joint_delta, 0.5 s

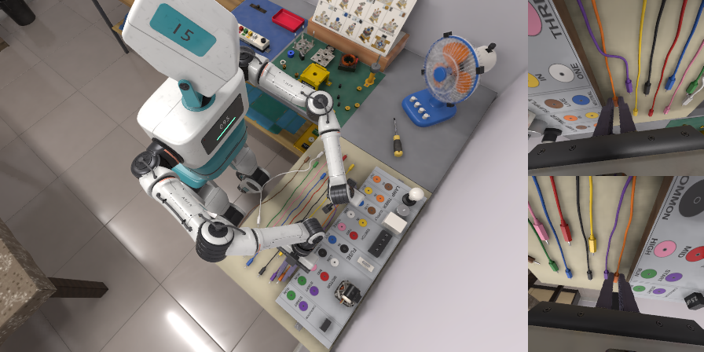R joints 99 16 -127 73 -87 89 -30, 526 -265 34, -6 -55 -83, 99 -12 1, 12. L joints 85 3 -105 53 -110 98 -45, 580 172 22, 8 55 -83, -99 13 -1, 12. Torso joints 326. Base. Camera 564 -332 1096, -26 31 -91, 84 54 -6

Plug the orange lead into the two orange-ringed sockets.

R575552601585548464527488 L547670582703535440576488
